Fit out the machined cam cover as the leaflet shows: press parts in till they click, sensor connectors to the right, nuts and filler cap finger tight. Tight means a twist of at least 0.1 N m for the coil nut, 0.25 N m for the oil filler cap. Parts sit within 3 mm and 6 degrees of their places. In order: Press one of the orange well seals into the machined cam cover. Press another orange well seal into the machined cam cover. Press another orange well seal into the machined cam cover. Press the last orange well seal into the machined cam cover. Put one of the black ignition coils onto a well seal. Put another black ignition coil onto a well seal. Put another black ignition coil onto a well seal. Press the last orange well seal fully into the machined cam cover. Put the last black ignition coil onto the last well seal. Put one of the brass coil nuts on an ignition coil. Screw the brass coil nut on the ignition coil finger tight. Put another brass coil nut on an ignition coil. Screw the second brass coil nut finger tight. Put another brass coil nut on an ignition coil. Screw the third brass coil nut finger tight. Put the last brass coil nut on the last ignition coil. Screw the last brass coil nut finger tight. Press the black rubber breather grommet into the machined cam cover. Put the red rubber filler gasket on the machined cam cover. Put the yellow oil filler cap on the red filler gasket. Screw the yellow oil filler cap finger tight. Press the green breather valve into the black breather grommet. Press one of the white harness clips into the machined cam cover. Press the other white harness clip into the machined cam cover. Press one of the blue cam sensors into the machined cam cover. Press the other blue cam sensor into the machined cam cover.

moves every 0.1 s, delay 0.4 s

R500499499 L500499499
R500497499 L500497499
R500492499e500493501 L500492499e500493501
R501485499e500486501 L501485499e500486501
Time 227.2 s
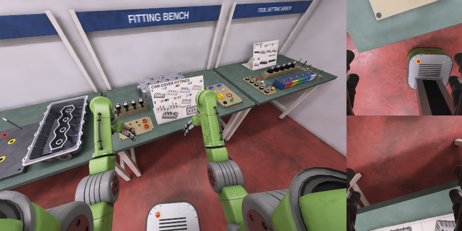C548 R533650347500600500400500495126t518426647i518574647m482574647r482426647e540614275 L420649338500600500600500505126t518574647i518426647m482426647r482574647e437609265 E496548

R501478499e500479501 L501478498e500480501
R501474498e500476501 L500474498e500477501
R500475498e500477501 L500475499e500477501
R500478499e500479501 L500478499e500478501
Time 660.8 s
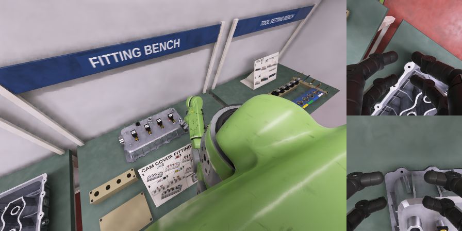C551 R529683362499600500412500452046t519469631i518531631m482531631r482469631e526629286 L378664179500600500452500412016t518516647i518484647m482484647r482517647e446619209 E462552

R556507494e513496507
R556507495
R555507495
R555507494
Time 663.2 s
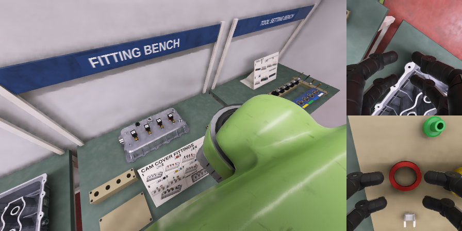C551 R622697352500600500413500451046t519469631i518531631m482531631r482469631e565621303 L378664179500600500452500412016t518516647i518484647m482484647r482517647e446619209 E462552

R499513499
R499516500
R499516500
R499513499
R500508499
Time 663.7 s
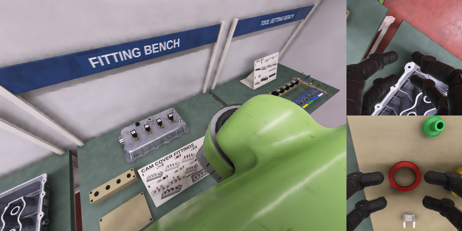C551 R622698352500600500413500451046t519469631i518531631m482531631r482469631e565622303 L378664179500600500452500412016t518516647i518484647m482484647r482517647e446619209 E462552

R499504499
R499501499
hold
Rt500501500i500497500m500497500r500503500
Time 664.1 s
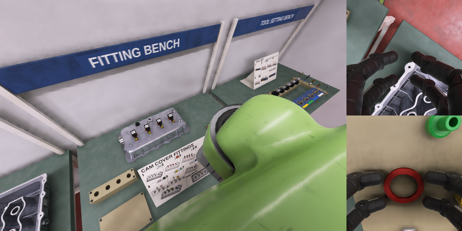C551 R622705352500600499413500451046t519469631i518531631m482531631r482469631e566623303 L378664179500600500452500412016t518516647i518484647m482484647r482517647e446619209 E462552

Rt500503500i500495500m500495500r500505500
Rt500504500i500495500m500495500r500505500
Rt500506500i500495500m500495500r500505500
Ri500495500m500495500r500505500
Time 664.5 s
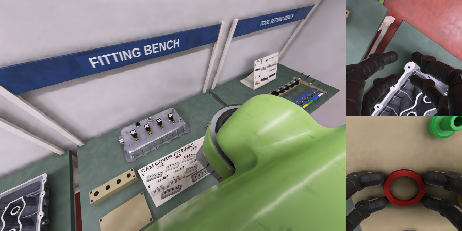C551 R622706353500600500413500451046t519469631i518531631m482531631r482469631e566623304 L378664179500600500452500412016t518516647i518484647m482484647r482517647e446619209 E462552

Rt500499499i500498499m500498499r500501499
Rt499501498i500495498m500495498r500505498
Rt499502498i500494497m500494497r500506497
Rt500503499i500495498m500495498
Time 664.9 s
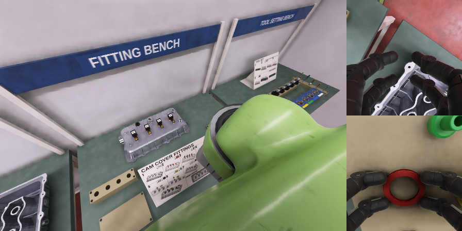C551 R622706353500600500413500451038t519473631i518527631m482527631r482473631e566623304 L378664179500600500452500412016t518516647i518484647m482484647r482517647e446619209 E462552

hold
R499499499
R499496499
R500492499
R500489499
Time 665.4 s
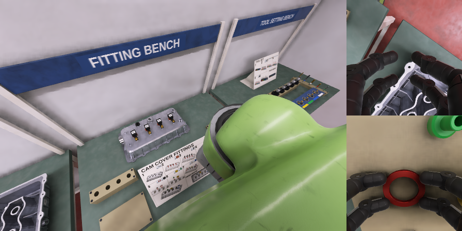C551 R622707352500600500413500451038t518472630i518526630m482526630r482473630e566623304 L378664179500600500452500412016t518516647i518484647m482484647r482517647e446619209 E462552

R499487500
R499485500
R499485499
R499490499
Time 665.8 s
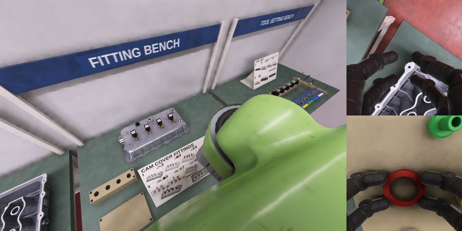C551 R622705352500600500413500451038t519473630i518526630m482526630r482473630e565623303 L378664179500600500452500412016t519516647i518484647m482484647r482517647e446619209 E462552

R500496499
hold
hold
R488497501
